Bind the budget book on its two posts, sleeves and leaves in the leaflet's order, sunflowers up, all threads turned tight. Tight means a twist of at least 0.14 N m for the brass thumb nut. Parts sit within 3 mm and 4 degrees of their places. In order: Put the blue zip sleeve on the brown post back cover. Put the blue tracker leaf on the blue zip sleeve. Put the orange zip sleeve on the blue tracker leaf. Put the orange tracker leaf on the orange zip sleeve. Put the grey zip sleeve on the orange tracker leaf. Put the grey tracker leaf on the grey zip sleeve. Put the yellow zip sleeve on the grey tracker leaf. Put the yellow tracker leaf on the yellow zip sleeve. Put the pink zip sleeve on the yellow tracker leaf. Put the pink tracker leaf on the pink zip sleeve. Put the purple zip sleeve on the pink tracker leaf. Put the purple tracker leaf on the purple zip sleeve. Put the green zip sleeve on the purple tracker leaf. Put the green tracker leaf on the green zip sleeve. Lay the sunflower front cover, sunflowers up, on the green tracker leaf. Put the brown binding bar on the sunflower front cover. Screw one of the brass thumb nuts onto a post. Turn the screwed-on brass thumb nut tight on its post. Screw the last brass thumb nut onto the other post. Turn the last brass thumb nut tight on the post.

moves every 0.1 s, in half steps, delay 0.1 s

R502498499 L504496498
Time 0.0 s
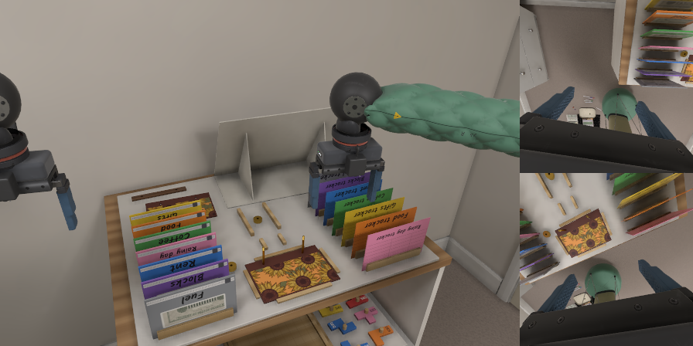C531 R538616415500600500598500518110e657577374 L406602377500600500598500519110e331568277

R500494513498512501500
R499488537498528501500
R498482560496546500500 L501498497
R495478575494562501500e463490524
R495476583495568503500e460486524
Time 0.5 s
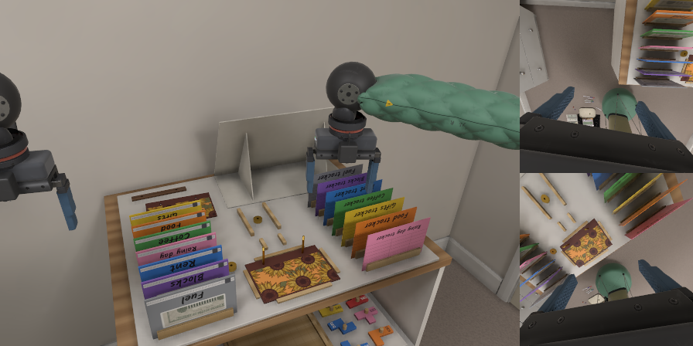C531 R538614423500600498600500498110e654576377 L406602377500600500598500519110e331568277

R494474585496570505500e457488526
R495476583496570505500e457492526
R494476585496572505500e456488524
R494476585497570506500e456490524
R494474585499570507500e456492524
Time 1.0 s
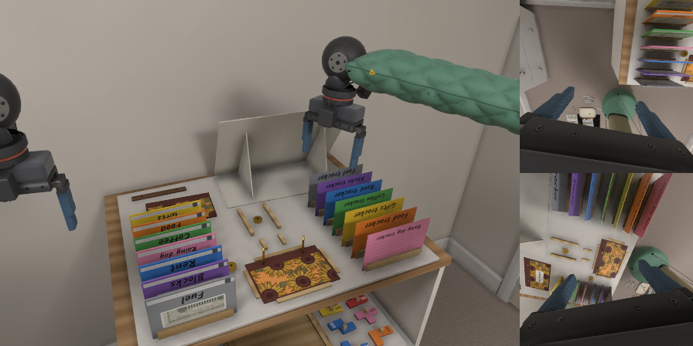C531 R535607449493600493573501432110e644572381 L406602377500600500598500519110e331568277

R494474585499570507500e453492523
R495474587499572507500e448492526
R495476587501570506500e449492523
R494474590504572507500e445492525
R495476587504570507500e443490524
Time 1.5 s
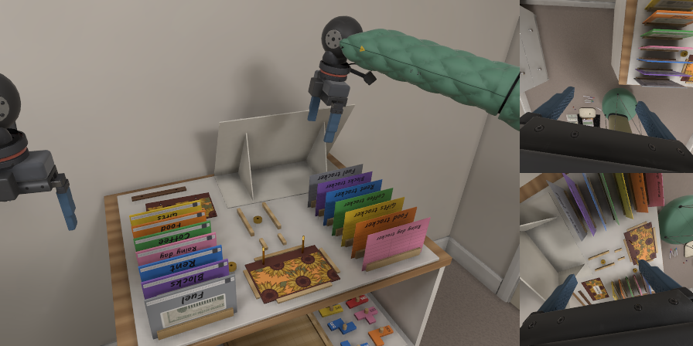C531 R533601473484599500514502401110e634568386 L406602377500600500598500519110e331568277

R496476589504570507500
R496476589506570506500
R496474589506570506500
R498474590507570505500
R498474590509570504500
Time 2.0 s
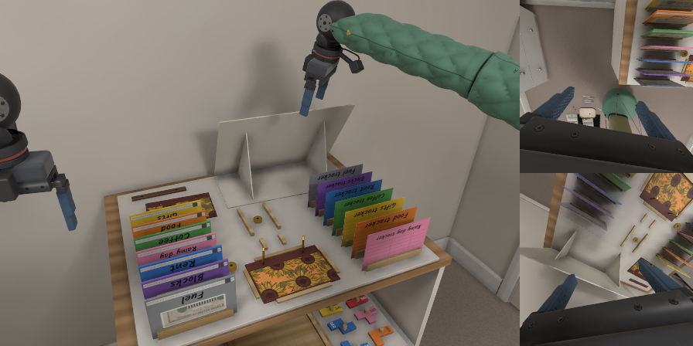C531 R531595498483598514449503414110e619564391 L406602377500600500598500519110e331568277

R499474587509564504500
R499476582508552502500
R499480569507534501500
R497484549507514501500
R502490529
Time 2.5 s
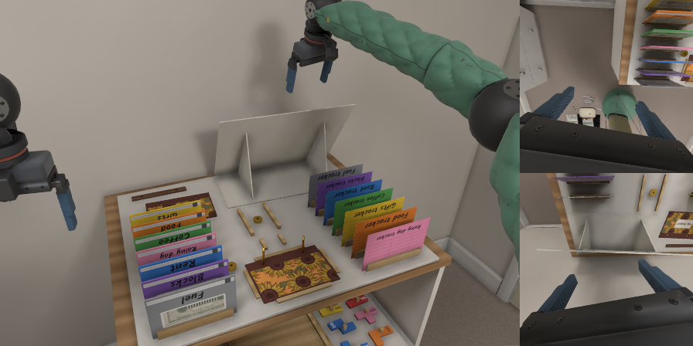C531 R530590519490596525416505445110e598561396 L406602377500600500598500519110e331568277

hold
R504496498
hold
hold
hold
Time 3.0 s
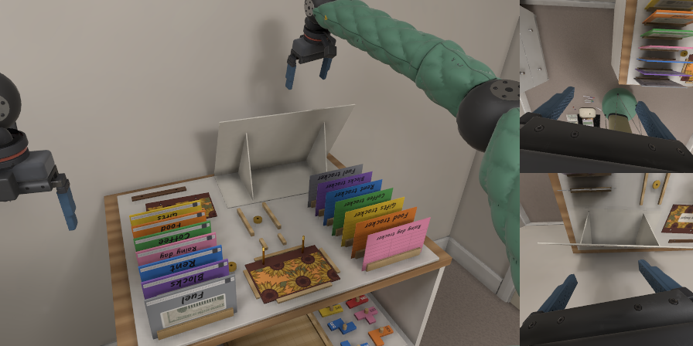C531 R529589523490596527416506446110e593562396 L406602377500600500598500519110e331567277

hold
B499496501
B498487505
B497476510
B495464515
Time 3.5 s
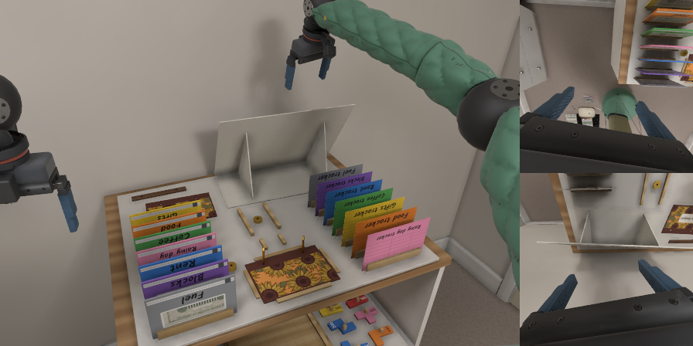C531 R529589523490596527416507445110e595562397 L408602376500600500598500520110e333567276

L509494500 B493453519
B493445522
B492441524
B492438525
B492437525
